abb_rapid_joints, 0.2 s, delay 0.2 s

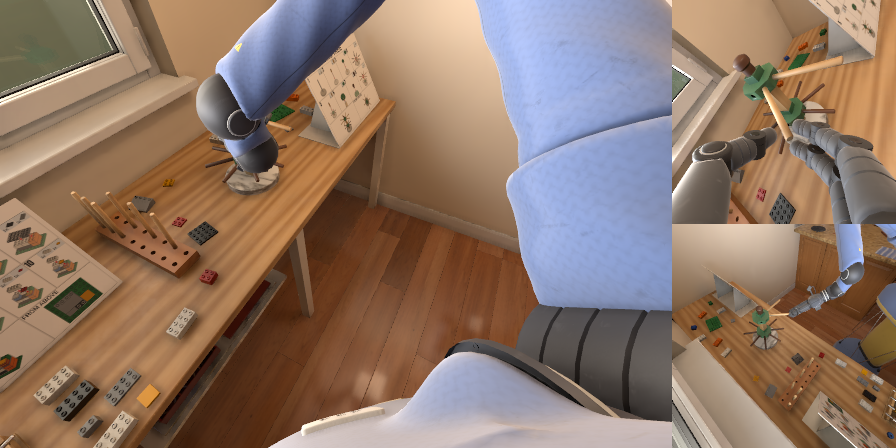R joints 119 21 -127 128 -69 -50 -28, 796 -83 242, 85 -1 -53, -38 -71 -59, 18, tips 0 -21 177, 15 20 178, -15 19 178. Torso joints 586. Base. Camera 128 -35 688, 59 -26 -76, -40 -91 0
MoveAbsJ [118.9,20.7,-127.1,128.0,-68.7,-50.2,-28.1], vmax, fine, tool0;
g_MoveTo 17.6;
Set_thumb [0.0,-20.8,176.6];
Set_index [15.2,19.9,177.8];
Set_middle [-15.2,18.8,177.6];
Set_torso [586.1];
Set_base [0.0,0.0,0.0];

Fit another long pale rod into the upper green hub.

MoveAbsJ [122.5,20.8,-122.7,130.9,-71.2,-40.4,-24.2], vmax, fine, tool0;
g_MoveTo 17.9;
Set_thumb [0.0,-21.0,176.7];
Set_index [15.2,20.3,177.9];
Set_middle [-15.2,19.4,177.5];
